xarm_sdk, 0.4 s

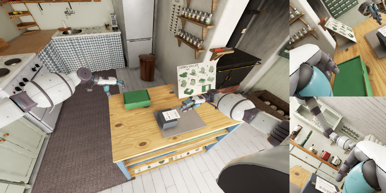R 520 -406 121, -4 75 -66, 0 66 75, 13, tips 22 34 153, 23 81 155, 9 54 93. L 735 55 197, 6 -24 -97, -25 93 -25, 87, tips 22 -4 153, 30 -112 155, 6 -112 155. Base. Head -13 45. Camera 106 -18 751, 69 -16 -71, -22 -97 0
right.set_servo_cartesian([519.7, -406.2, 121.0, 131.5, -1.3, -178.3])
right.set_gripper_position(94)
right.move_thumb(21.6, 34.3, 153.3)
right.move_index(23.3, 81.2, 154.5)
right.move_middle(8.6, 54.4, 93.3)
left.set_servo_cartesian([734.8, 54.8, 197.4, -165.5, -0.3, -164.8])
left.set_gripper_position(622)
left.move_thumb(21.6, -4.4, 153.1)
left.move_index(29.9, -111.7, 154.7)
left.move_middle(5.7, -111.9, 154.7)
base.move(0.0, 0.0, 0.0)
head.move(-12.9, 45.3)

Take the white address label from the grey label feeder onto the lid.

right.set_servo_cartesian([518.0, -386.4, 98.3, 131.6, -1.3, -178.3])
right.set_gripper_position(96)
right.move_thumb(21.7, 34.4, 153.3)
right.move_index(23.2, 81.6, 154.6)
right.move_middle(8.6, 54.2, 93.2)
left.set_servo_cartesian([734.8, 54.6, 197.6, -165.4, -0.3, -164.8])
left.set_gripper_position(620)
left.move_thumb(21.6, -4.2, 153.1)
left.move_index(29.8, -111.6, 154.7)
left.move_middle(5.0, -111.4, 155.1)
base.move(-0.1, 0.0, 0.0)
